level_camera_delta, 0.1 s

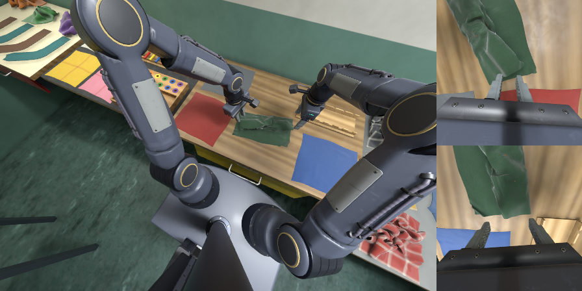R 350 551 370, 0 100 0, 28 0 96, 76. L 99 562 391, 28 96 2, -64 20 -74, 26. Base. Head 30 66. Camera 1463, 0 92 40, 100 0 0

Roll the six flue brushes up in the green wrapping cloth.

R500500500500500500500 L493502498503515490500 B500500500
